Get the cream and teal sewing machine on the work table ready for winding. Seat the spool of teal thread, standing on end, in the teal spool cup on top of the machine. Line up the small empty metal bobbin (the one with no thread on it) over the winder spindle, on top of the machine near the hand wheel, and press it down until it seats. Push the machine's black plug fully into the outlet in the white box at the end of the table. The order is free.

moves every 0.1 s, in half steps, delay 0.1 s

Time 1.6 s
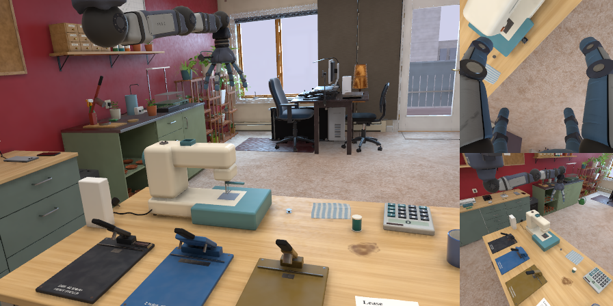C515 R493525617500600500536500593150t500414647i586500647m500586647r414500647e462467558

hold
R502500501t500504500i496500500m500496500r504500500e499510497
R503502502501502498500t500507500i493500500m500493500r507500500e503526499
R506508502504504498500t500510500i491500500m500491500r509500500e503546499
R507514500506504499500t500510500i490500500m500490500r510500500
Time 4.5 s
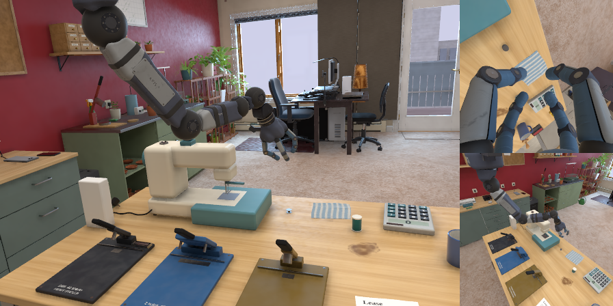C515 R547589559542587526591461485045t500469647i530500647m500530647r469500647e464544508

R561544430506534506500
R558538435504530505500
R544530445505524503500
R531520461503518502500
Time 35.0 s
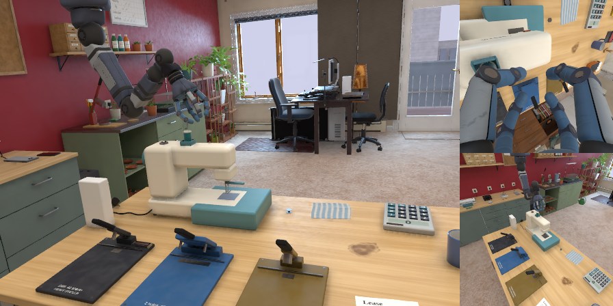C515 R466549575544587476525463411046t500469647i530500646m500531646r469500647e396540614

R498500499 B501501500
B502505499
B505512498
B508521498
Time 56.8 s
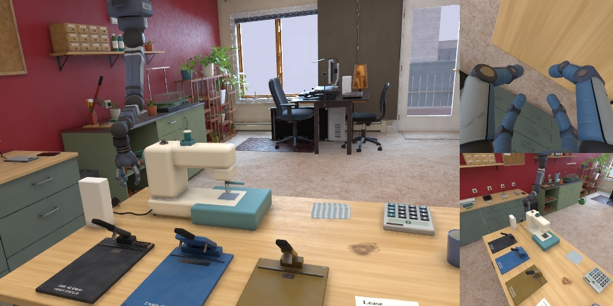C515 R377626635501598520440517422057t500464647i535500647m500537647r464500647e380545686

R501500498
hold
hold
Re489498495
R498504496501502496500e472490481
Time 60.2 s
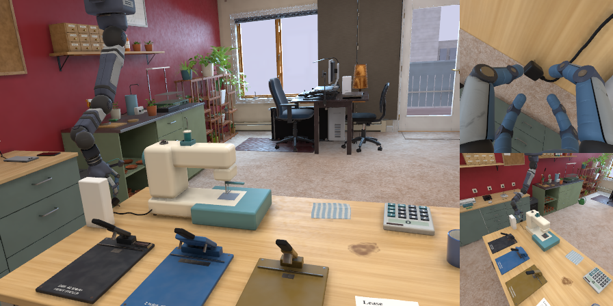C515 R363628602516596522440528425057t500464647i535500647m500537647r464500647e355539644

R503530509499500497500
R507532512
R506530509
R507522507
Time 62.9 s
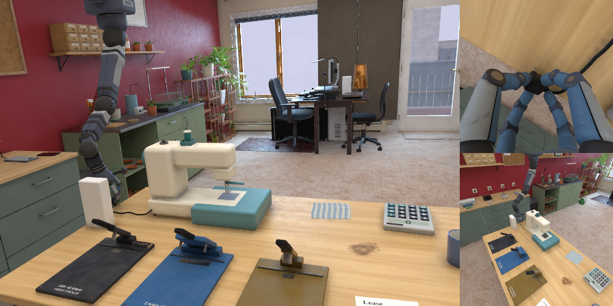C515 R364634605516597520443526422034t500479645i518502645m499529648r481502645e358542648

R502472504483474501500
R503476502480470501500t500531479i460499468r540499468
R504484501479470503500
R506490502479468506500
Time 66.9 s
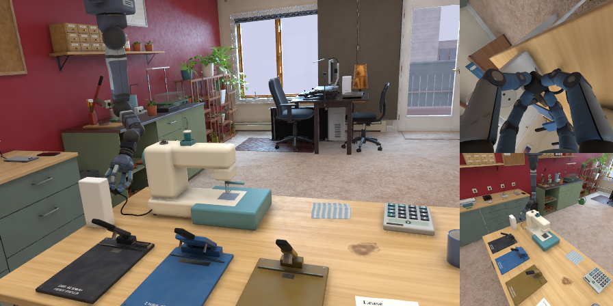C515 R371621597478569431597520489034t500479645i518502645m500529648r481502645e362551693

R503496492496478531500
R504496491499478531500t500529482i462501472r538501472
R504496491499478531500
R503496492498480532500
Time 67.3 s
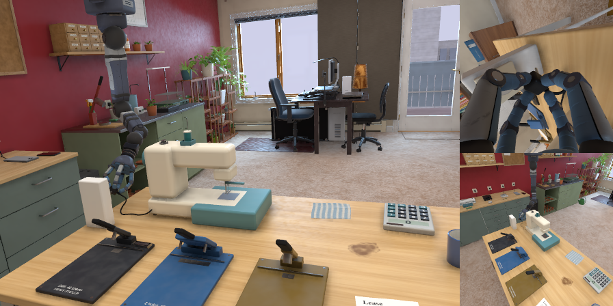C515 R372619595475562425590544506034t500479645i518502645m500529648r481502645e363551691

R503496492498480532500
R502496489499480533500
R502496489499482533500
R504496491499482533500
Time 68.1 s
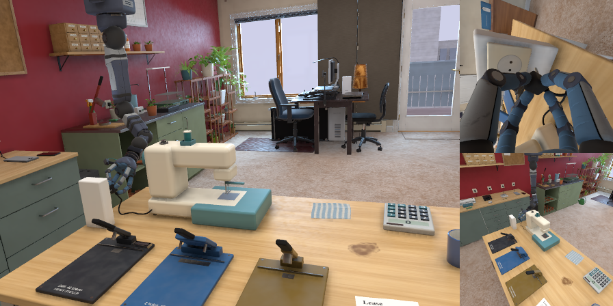C515 R372617591470547417552581527034t500479645i518502645m500529648r481502645e368551685

R503496488503486535500
R501496488503486535500
R501494488502486533500
R499496490503488531500m501448450r537502473
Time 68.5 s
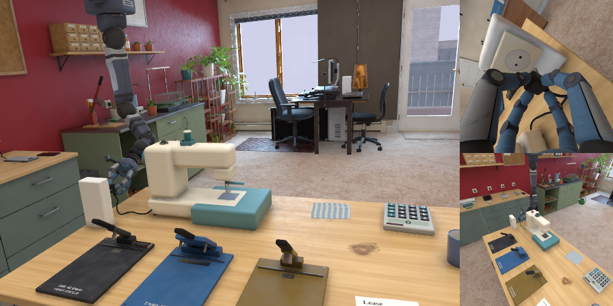C515 R373616588468541414530590532034t500479645i518502645m500529648r481502645e371551682

R501496491502490526500
R502498494501494517500
R498500499
hold
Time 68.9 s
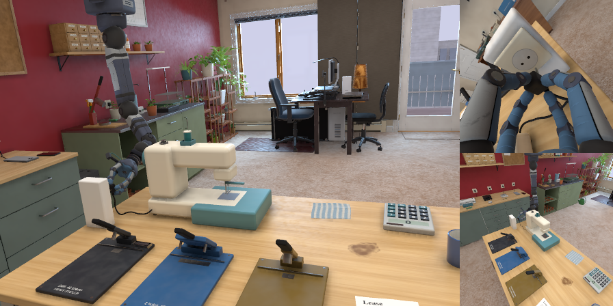C515 R373615587467537413513593534034t500479645i518502645m499529648r481502645e374551680

hold
hold
R496496495
R493494488499498502500
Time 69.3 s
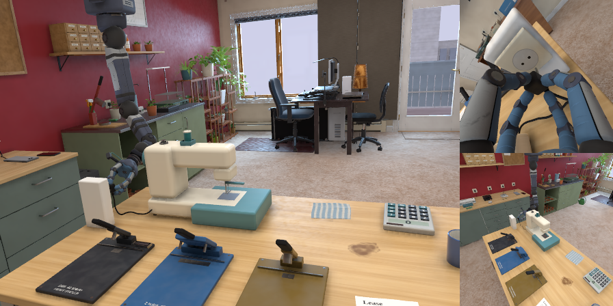C515 R373615587467537413513593534034t500479645i518502645m499529648r481502645e374551680

R491492482496498502500
R488490478496500502500
R491492477t500528483i462501473
R492496483497500501500
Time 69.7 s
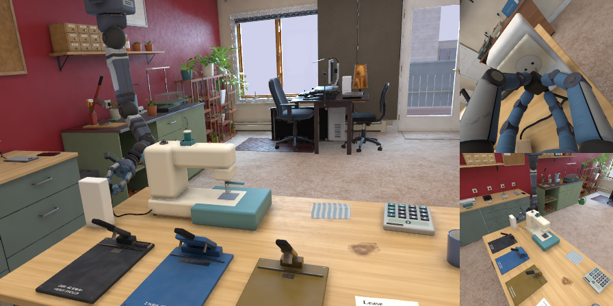C515 R371613582467535412512594533034t500479645i518502645m499529648r481502645e374551679

R496498488
R496498492
hold
hold
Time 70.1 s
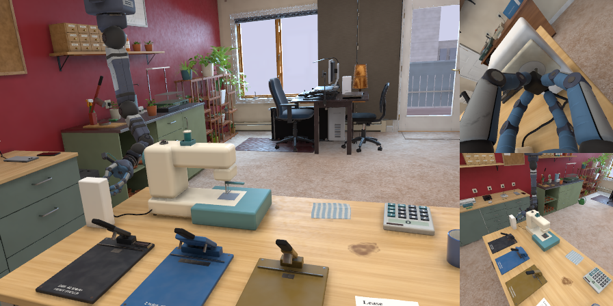C515 R370613580467534412512594532034t500479645i518502645m499529648r481502645e374551678

R497500491
R494500484
R491498477
R491496470
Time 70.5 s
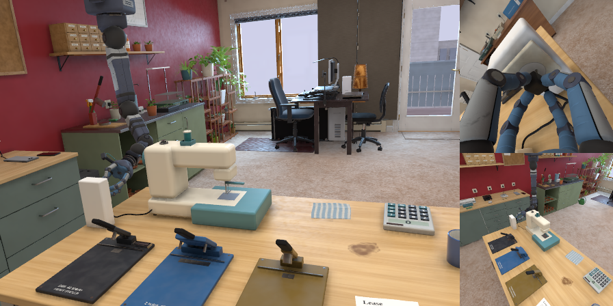C515 R370613579468534412512594532034t500479645i518503645m499529648r481503645e375550677

R492494468
R492492466
R492492466t500530480i459496465m501448459r541496466
hold
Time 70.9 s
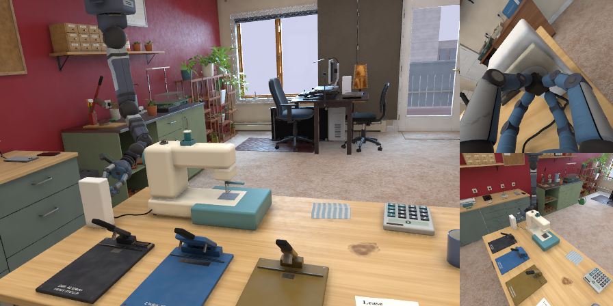C515 R369613577467535412512594533034t500481643i518504645m500531648r481504644e375550676

hold
R492492466
R492490461
hold
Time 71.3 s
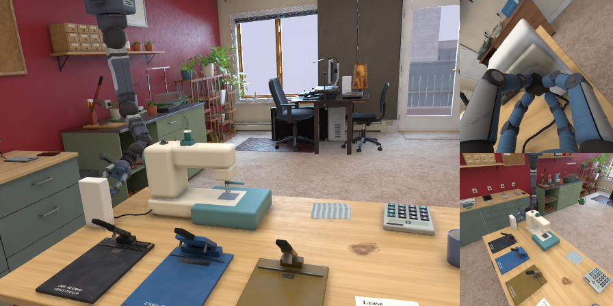C515 R369613577468536412512593534034t500482643i518505644m499531649r482504644e374550676

hold
hold
R496496485
R498502499
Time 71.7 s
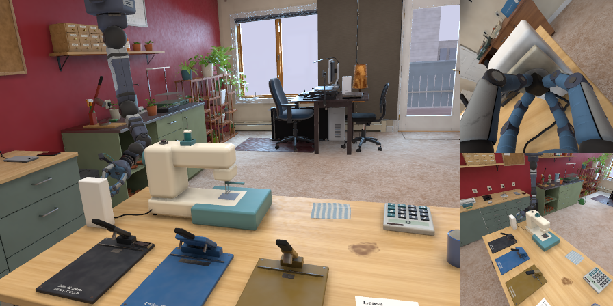C515 R369612576468536412512593533034t500482643i518504644m500531648r482504644e374550676

R499504504
R499504504
Ri460497467m500448460
hold
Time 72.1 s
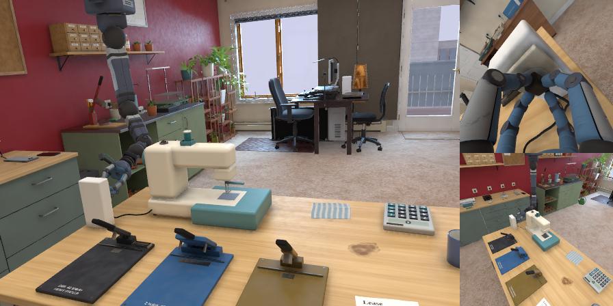C515 R369613576467534412512594531034t500480644i518503644m500530648r481503644e375550676

hold
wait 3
R500500500t500518491i475498485m500467483r526498485
Rt500502499i497500499m500497499r503500499
R501500498t500499500i500500501m500501500r500499500
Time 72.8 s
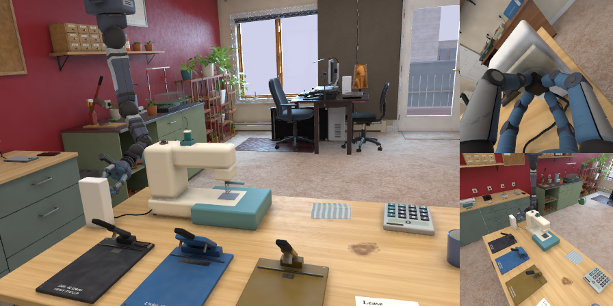C515 R369613577467534412512594531036t500479644i519504645m499531648r480503645e375550676

Ri500500499r500500499
Rt500500499i500500499m500502499r500500499
Rt500500499i500500499m500502500
Rt500496500i503500500m500506500r497500500
Rt500491502i510498501m500502500r490498501
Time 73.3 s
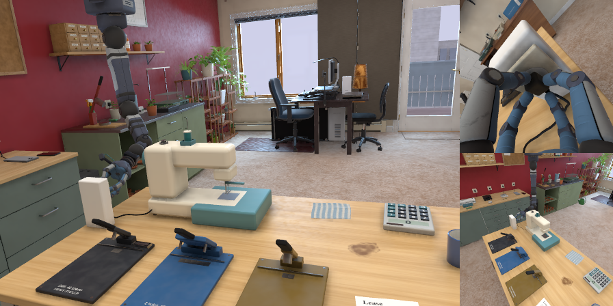C515 R369613576467534412512594532040t500477644i521504644m499533648r478503644e375550675

Rt500489503i512497502m500500499r489497502
Rt500494502i507497502m500497499r493498502
R502496508t500492502i506498501m501501499r494499501
R506494516t500490501i505499500m501503499r495499500
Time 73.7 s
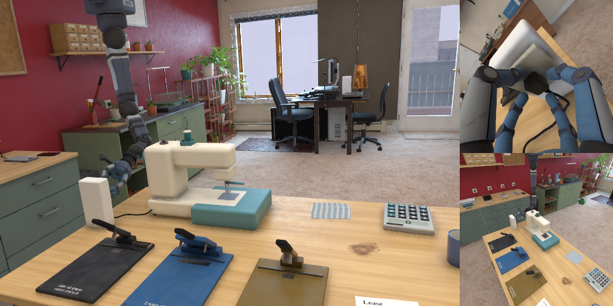C515 R369612577467534412512594531052t500466646i533500646m500534647r467501646e375550676

R511492534t500493501
R519490544t500499500m500502500
R519488551t500502500
R519486547
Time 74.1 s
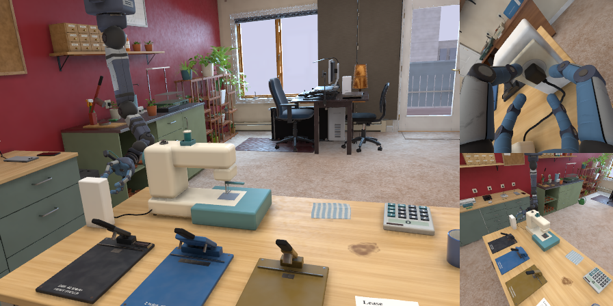C515 R373610587467534412512594532057t500463647i536500646m500536647r464500646e372551682

R512490537
R509494523
R502498511
hold
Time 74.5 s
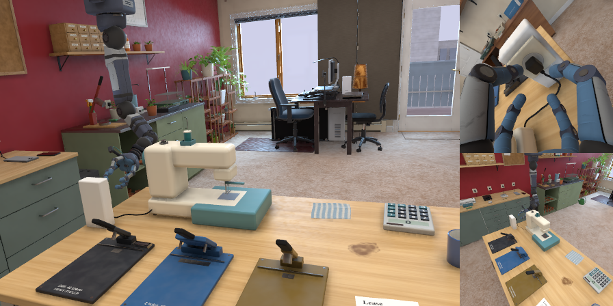C515 R374609591467534412512594532057t500463647i536500646m500536647r464500646e369551684

R500500500
hold
hold
hold
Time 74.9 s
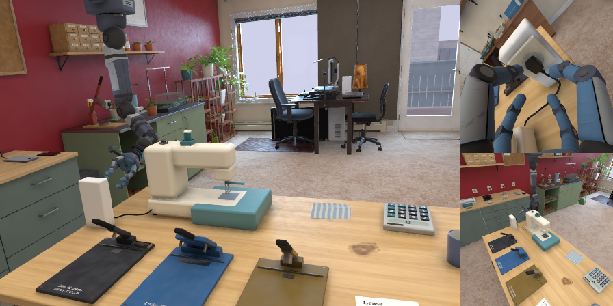C515 R374609591467534412512594532057t500463647i536500646m500536647r464500646e369551684

hold
hold
hold
hold
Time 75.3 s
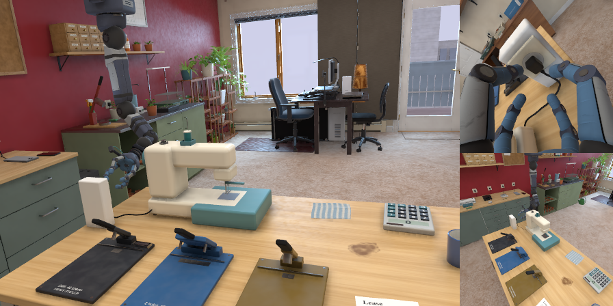C515 R374609591467534412512594532057t500463647i536500646m500536647r464500646e369551684

done
